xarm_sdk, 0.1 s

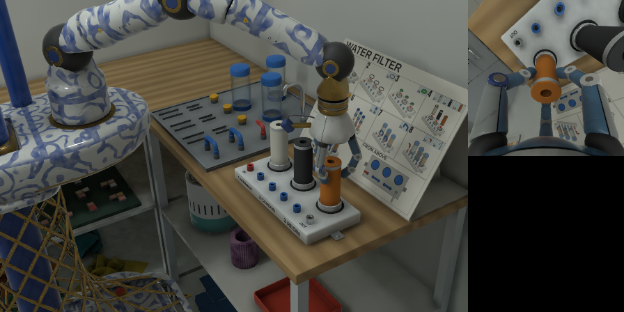R 467 -459 119, 1 1 -100, 87 49 1, 36, tips 0 -26 146, 22 13 146, -23 14 146. Base. Camera -135 -1278 782, 36 77 -52, 89 -45 -6
arm.set_servo_cartesian([467.3, -458.8, 118.8, 179.3, -0.4, 119.1])
arm.set_gripper_position(217)
arm.move_thumb(0.0, -25.8, 145.9)
arm.move_index(21.7, 12.9, 146.2)
arm.move_middle(-23.4, 13.9, 146.2)
base.move(0.0, 0.0, 0.0)

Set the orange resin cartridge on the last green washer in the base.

arm.set_servo_cartesian([467.4, -458.8, 119.6, 179.3, -0.5, 119.1])
arm.set_gripper_position(230)
arm.move_thumb(0.0, -27.3, 146.0)
arm.move_index(23.0, 14.1, 146.3)
arm.move_middle(-24.7, 15.0, 146.2)
